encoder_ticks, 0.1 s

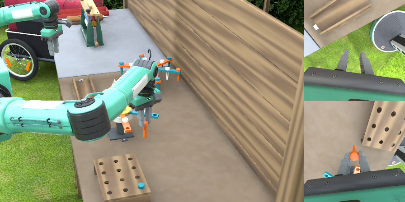R joints 119 59 -114 104 -76 87 -59, 562 -347 212, 1 0 -100, -98 -19 -1, 21. L joints 101 71 -80 124 105 -105 5, 439 342 255, 1 -1 -100, -77 -64 0, 28. Torso joints 591. Base. Camera -44 -1518 1038, 42 77 -49, 88 -47 1
3405,2714,746,3234,1187,3037,1379,21,3201,2861,1141,3458,3241,858,2102,28,591,0,0,2048

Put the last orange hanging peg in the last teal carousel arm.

3363,2610,773,3159,1199,3015,1276,0,3201,2862,1141,3459,3240,858,2102,28,591,0,0,2048
